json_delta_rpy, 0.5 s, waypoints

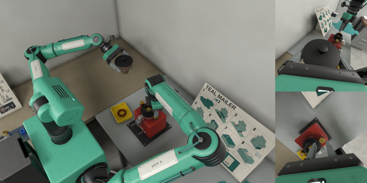R 488 -30 210, 0 -1 -100, -46 -89 0, 33. L 537 306 264, 30 -81 -50, -94 -34 0, 103. Base. Camera 62 -536 1142, 36 55 -76, 80 -59 -5

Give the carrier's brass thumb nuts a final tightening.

{"right": {"position": {"x": -0.1, "y": 51.2, "z": 67.0}, "rotation": {"roll": -0.1, "pitch": 0.2, "yaw": 20.7}}, "left": {"position": {"x": 0.1, "y": 0.0, "z": 0.4}, "grip": 0.90}, "base": {"forward": 0.0, "left": 0.2, "turn_left": 0.0}}
